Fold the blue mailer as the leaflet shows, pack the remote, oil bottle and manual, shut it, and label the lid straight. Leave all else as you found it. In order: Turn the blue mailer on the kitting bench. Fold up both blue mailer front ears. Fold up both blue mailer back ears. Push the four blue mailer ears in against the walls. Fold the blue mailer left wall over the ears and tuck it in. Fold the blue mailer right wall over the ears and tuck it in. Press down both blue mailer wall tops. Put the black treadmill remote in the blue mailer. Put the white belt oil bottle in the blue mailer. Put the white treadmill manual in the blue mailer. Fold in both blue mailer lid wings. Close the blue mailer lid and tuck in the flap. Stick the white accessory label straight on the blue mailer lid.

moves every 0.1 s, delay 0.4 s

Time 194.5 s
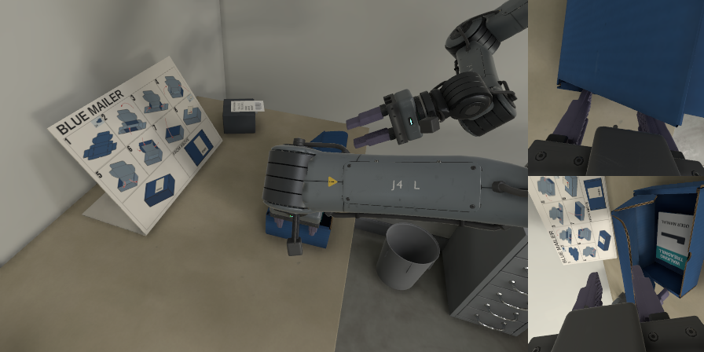C541 R547589392417555514553584487040e629558453 L519629359510593534596500472060e573544299

R469499497e506522463
R469502498e507519463
R483502499
R495501501
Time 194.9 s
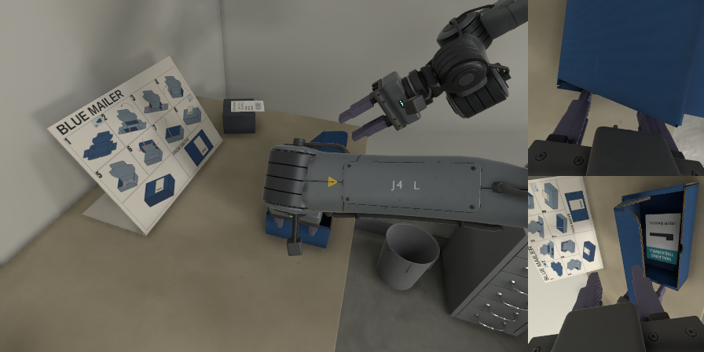C541 R542585390433572518569569480040e624559445 L519629359510593534596500472060e573544299

hold
hold
R507508498500500500500
R513518496
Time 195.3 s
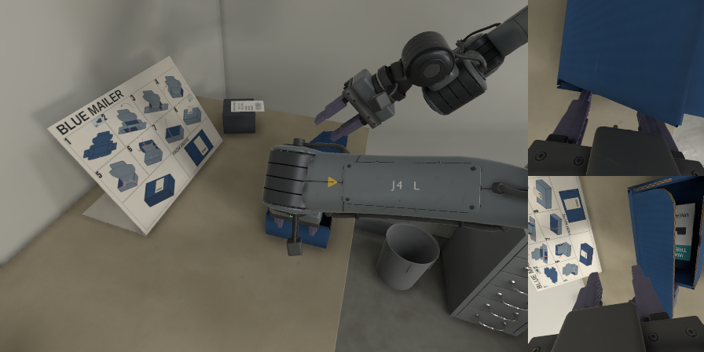C541 R532585389436575518572567479040e626564435 L519629359510593534596500472060e573544299

R515521496
R513519497
R511517498
R511518498
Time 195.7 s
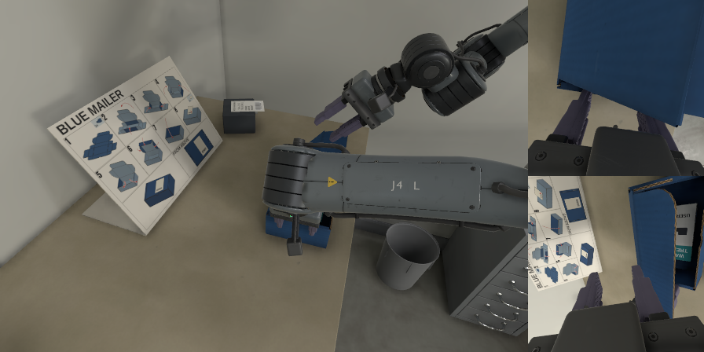C541 R534588389436574518571567479040e628565435 L519629359510593534596500472060e573544299

R510517498
R509518498
R508518499
R508518499
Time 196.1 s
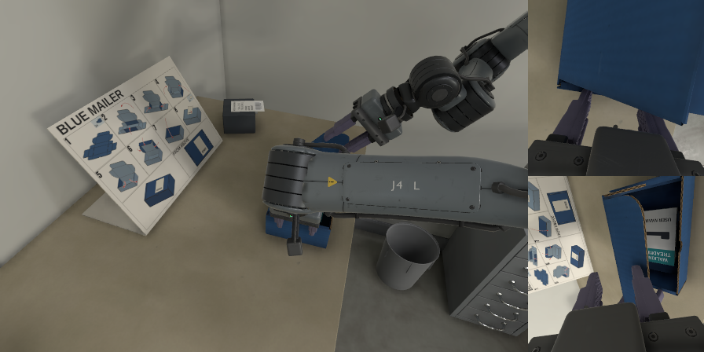C541 R539596387436574518571567479040e632568435 L519629359510593534596500472060e573544299

R506519499
R503520500
R497518502
R493515503e507504494
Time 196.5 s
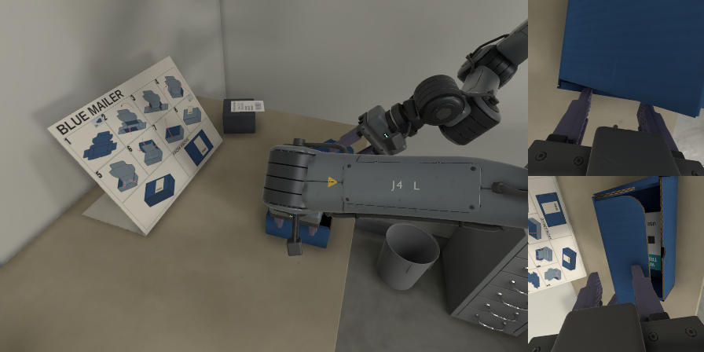C541 R543604386436574518571567479040e638571434 L519629359510593534596500472060e573544299

R494508503
R497502502
hold
hold
